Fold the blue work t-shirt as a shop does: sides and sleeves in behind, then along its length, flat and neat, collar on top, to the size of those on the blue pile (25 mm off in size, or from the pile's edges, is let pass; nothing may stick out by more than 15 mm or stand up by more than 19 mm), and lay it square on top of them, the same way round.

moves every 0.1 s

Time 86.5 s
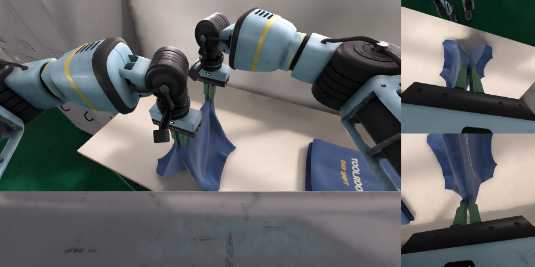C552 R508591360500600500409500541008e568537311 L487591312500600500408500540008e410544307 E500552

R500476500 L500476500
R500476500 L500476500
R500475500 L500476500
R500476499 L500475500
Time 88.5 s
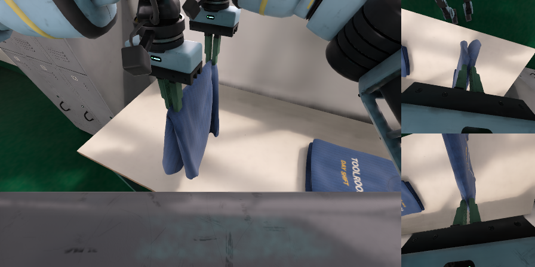C552 R508557360500600500409500541008e563520308 L487557312500600499408500540008e411517303 E500552

hold
hold
hold
hold
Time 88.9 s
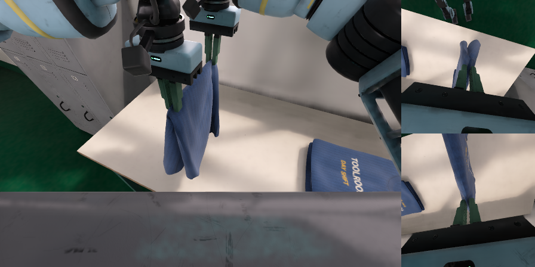C552 R508557360500600500409500541008e563520308 L487557312500600499408500540008e411517303 E500552

hold
hold
hold
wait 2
R502499500500502500500 L499500502501503500500
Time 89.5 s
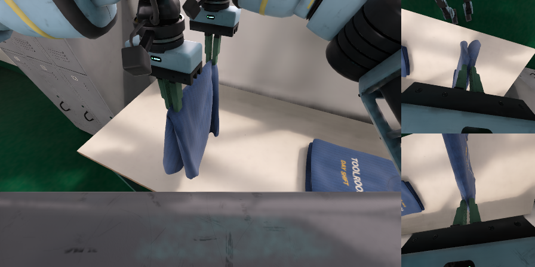C552 R508557360500600500409500541008e563520308 L487557312500600499408500540008e411517303 E500552

R504498500500504499500 L497499503501505499500
R506498500500506499500 L496499504500506499500
R506498499500507500500 L495498505500507500500
R506498499500507500500 L495498506500507500500
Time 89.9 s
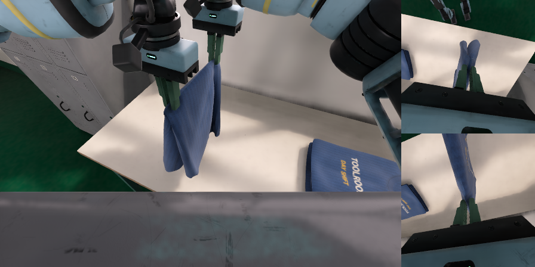C552 R510557360501600500412501547008e565519308 L486557314500600500412500547008e410518303 E500552

R507498499500507500500 L495498506500507500500
R507498499500508500500 L495498506500508500500
R507498499500508500500 L495498507500508500500e497495497
R507498498500508500500 L495498507500509500500e496492496
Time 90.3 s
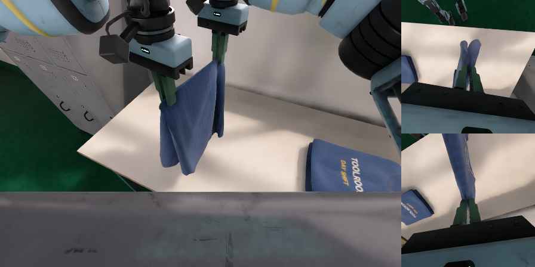C552 R513556359500600500418500557008e568519308 L483556317500600500418500558008e408518302 E500552

R508498498500509500500 L495497508501509500500e496494496
R508498498500510500500 L495497508500509500500e497498498
R508497498500510500500 L495497509500510500500
R508498497500510500500 L494499510500510500500
